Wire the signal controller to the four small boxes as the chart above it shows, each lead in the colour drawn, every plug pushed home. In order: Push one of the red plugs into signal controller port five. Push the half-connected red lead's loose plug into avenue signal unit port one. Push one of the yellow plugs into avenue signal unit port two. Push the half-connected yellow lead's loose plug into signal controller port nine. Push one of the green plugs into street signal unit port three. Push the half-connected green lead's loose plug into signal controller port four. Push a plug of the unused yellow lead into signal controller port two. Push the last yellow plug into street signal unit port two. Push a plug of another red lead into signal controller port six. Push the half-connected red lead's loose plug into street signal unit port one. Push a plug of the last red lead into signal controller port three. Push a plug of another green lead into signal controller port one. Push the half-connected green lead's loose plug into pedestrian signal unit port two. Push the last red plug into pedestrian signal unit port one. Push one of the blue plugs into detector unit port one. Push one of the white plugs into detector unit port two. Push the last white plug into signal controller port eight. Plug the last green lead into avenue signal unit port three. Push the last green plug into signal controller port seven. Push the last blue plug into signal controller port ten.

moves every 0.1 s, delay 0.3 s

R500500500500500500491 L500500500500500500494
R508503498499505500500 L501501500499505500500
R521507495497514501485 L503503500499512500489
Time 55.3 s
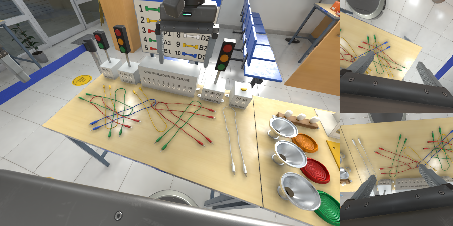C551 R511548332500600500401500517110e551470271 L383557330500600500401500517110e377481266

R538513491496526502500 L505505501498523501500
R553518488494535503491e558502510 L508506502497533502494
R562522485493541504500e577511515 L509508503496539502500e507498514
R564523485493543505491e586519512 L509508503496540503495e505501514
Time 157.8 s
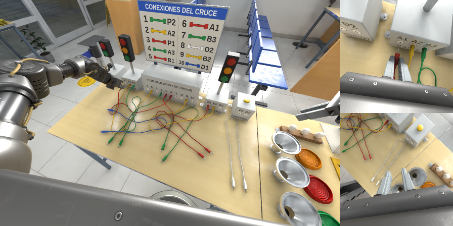C551 R609583312476591534582500558026e656524235 L422642421520584550593500463012e392559330

hold
hold
hold
L502499506500499500500
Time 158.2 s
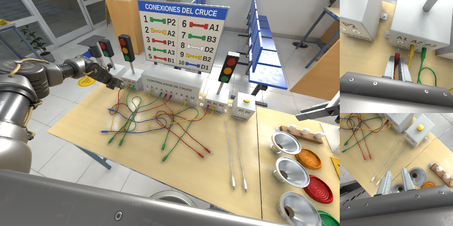C551 R609583312476591534582500558026e656524235 L422642421520584550593500463012e392559330

L504499511
L505499512
L504500509
L504500509
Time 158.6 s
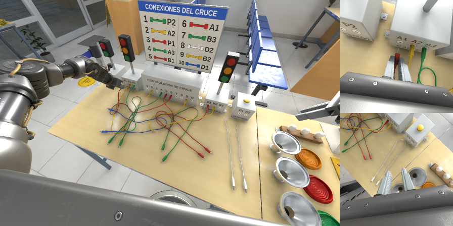C551 R609583312476591535582500558026e656524235 L422642423520584550593499464012e395560332

L503500510
L504500513
L505500514
L504500512
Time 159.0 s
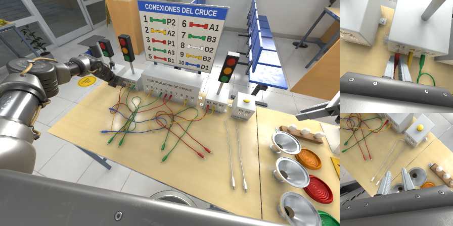C551 R609583312476591535582500558026e656524235 L424642426520585550593499463012e400561334

L502500510502499500500
hold
L501500507
hold
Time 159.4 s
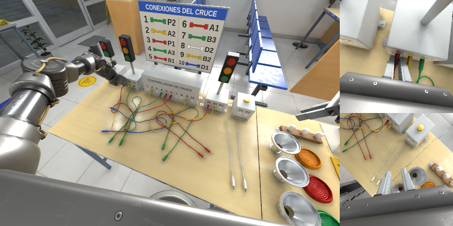C551 R609583313476591535582500558026e656524236 L425642429520585548593499463012e405562336

hold
L500500503
L499500499
L499500498
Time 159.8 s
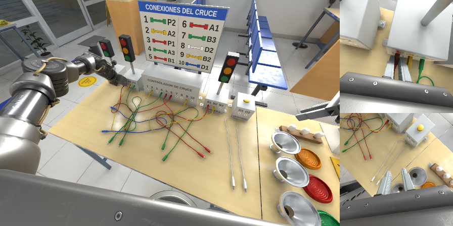C551 R609583313476591535582500558026e656524236 L425642429520585549593499464012e405562337

hold
hold
R500500500 L499499499500500500513
hold
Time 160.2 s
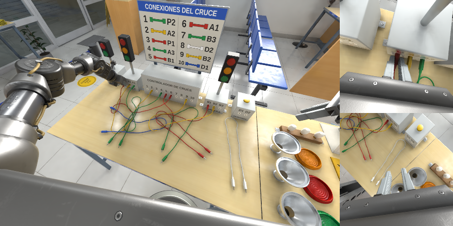C551 R609583312476591534582500558026e656524235 L424642428520584550593500464012e401561334

hold
hold
hold
R500500499 L501500500
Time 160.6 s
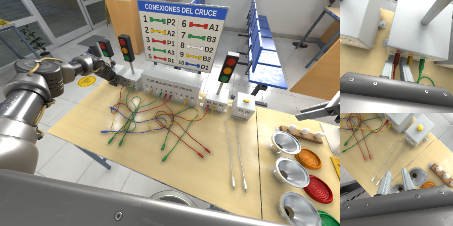C551 R609583313476591534582500558026e656524235 L424642428520584550593500464025e401561334

hold
hold
hold
L498488495
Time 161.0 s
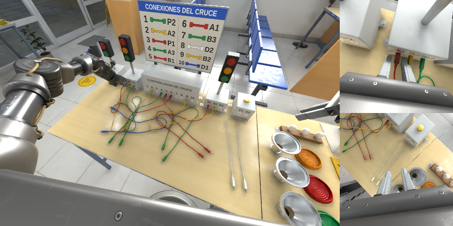C551 R609583312476591534582500558026e656524235 L424642428520584550593500464025e401561334

L497477489
L495468473500502500500
R500499499 L499470458500506500500
L517480451500513500500
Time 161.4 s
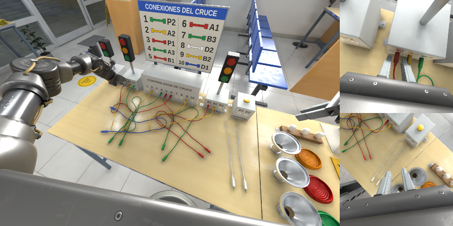C551 R608583312476591534582500558026e656524235 L424637426519584550593500464025e397558333

L538493452499520500500e478488485
L552502453499525500500e489493492
L555504455499526500500e496496497
L555504453499527499500e501499500
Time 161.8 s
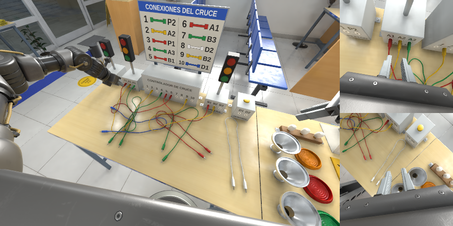C551 R609583312476591535582500558026e656524236 L430629409527584547586501450025e383550325

L555502454500527499500
L554503453500527499500
L554504453499526500500
L554503453499526500500
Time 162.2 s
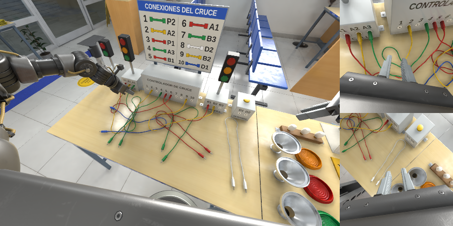C551 R609583312476591535582500558026e656524235 L451630390542584535563501422025e381549324

L553503453499526499500
L551503453500526499500e523499514
L552503452500526499500
L551503453500525500500
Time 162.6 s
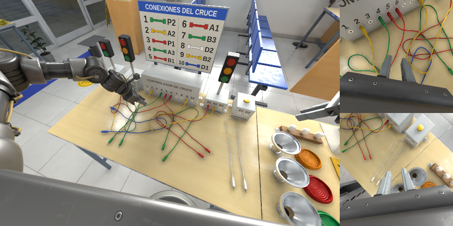C551 R609583312476591534582500558026e656524235 L472632371551584517532500405025e387550328

L551503453499525500500
L551502453499526500500
L550502454500526499500e546500516
Re499501500 L550503453500526499500e552499516
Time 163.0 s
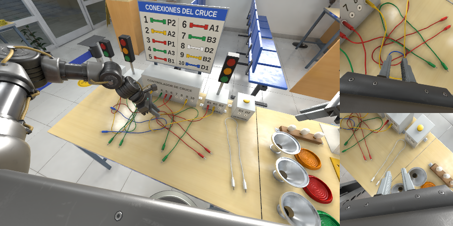C551 R609583312476591534582500558026e656525235 L493633351554584498497500400025e400550335

L549503453500525500500
L549501454500525500500
L547505454499525500500
L542509461499522500500
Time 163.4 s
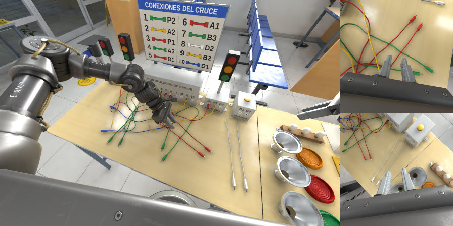C551 R609582312476591535582500558026e656524235 L513633332550584479461501408025e420549340

L534516468500518500500
L519520481500511499500
L507519492500504499500
L500512499
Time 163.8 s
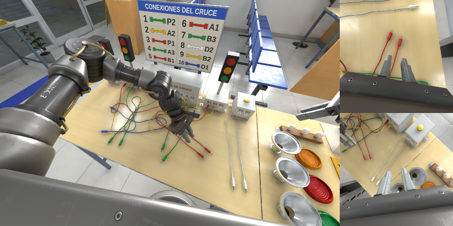C551 R609583312476591534582500558026e655524235 L529638315541584464435500424025e443552342

hold
hold
hold
L506504494
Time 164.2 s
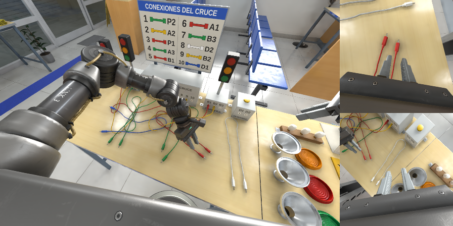C551 R609583312476591534582500558026e656524235 L532643313540584463432500427025e447556341

L513509488
L519516483
L519519483
L513519488
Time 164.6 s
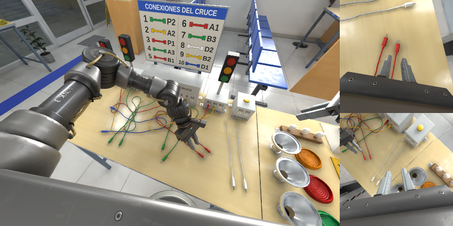C551 R609583312476591534582500558026e656524235 L534644311540584463432500427025e450558341

L505515495
L500509499
hold
hold
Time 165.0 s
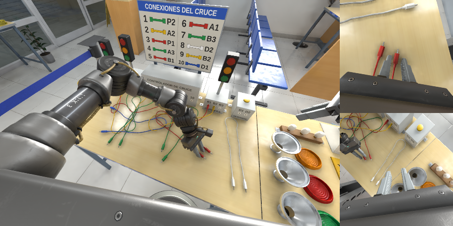C551 R609583312476591534582500558026e655524235 L539652306540584463432500427025e455564339

L500500500500500500475
hold
hold
hold
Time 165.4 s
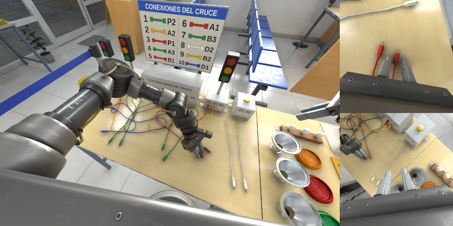C551 R609583312476591534582500558026e656524235 L539652306540584463432500426025e456565339

hold
hold
hold
hold
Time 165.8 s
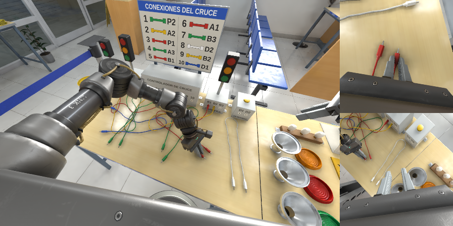C551 R609583312476591534582500558026e656524235 L539652306540584463432500426012e456565339

L500498500
L500487500
L500475501
L498461504500498500500
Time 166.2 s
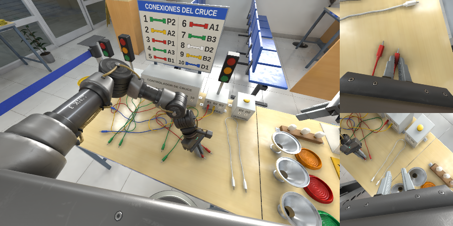C551 R609583312476591534582500558026e656524235 L539652306540584463432500426012e456565339

L493456509500494500500e484466505
L481466526500483500500
L469484543500472500500
L461497553499465500500
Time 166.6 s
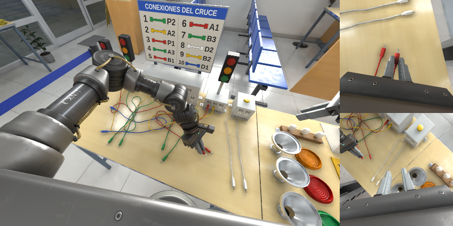C551 R609583312476591534582500558026e655524235 L538639308542584465435500424012e452555341

L459500556499464500500
L459500556500464500500
L459500556501464500500
L458499556501463500500
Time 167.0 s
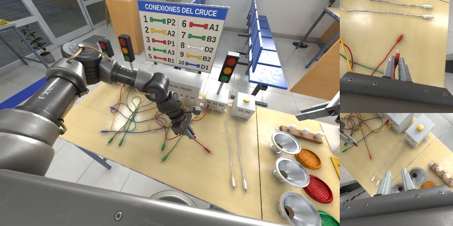C551 R609583312476591534582500558026e656524235 L525635327553584485473499404012e430554342

L457500557500463500500e465497492
L456500557500463500500
L456500556501464500500
L455499556501464501500
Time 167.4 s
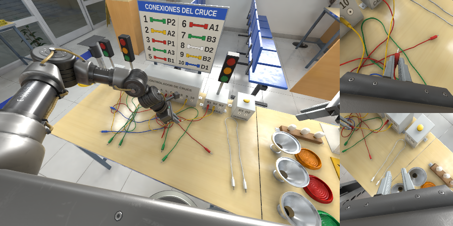C551 R609583312476591535582500558026e656524235 L508635351554583513525499403012e412554339

L456499555500464500500
L455500556500464500500
L456502554501465501500
L467509549501472501500
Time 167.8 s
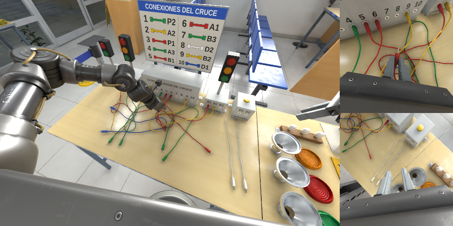C551 R609583312476591535582500558026e656524235 L490634374541583537568499427012e405553336

L481516542500480501500e519509506
L494518531500489500500e520509506
L502515520
L503510508
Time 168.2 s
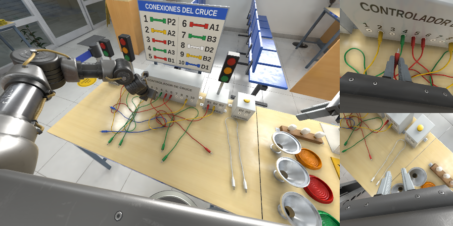C551 R609583312476591535582500558026e656524235 L477638394523584550591499459012e407556337

L502503503
hold
hold
hold
